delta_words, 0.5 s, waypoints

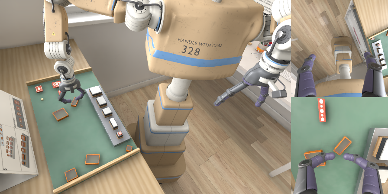R -262 725 582, 0 100 1, 85 -1 52, 19, tips 0 -18 130, 0 17 131. L 362 381 362, 0 100 0, -100 0 -10, 126, tips 0 75 146, 0 -74 147. Base. Camera 767, 11 74 67, 99 -15 0

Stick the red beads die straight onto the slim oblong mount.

R left 88 down 15 away 61 tipaway 0 close 1t500500500i500500500 L right 0 B500500500
